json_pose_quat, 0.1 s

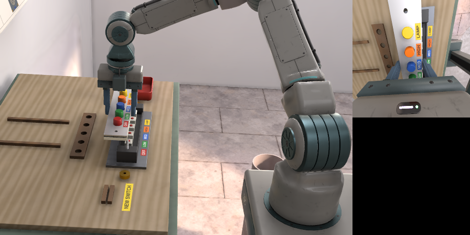R 477 -316 971, 0 0 -100, -100 2 0, 56. Base. Camera 378 915 1661, -3 -87 -50, -100 1 5
{"arm": {"position": [0.477, -0.316, 0.971], "rotation": [0.000, -0.702, 0.712, 0.000], "gripper": 0.056}, "base": [0.000, 0.000, 0.000]}

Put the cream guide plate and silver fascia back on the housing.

{"arm": {"position": [0.471, -0.315, 0.972], "rotation": [0.000, -0.702, 0.712, 0.001], "gripper": 0.045}, "base": [0.000, 0.000, 0.001]}
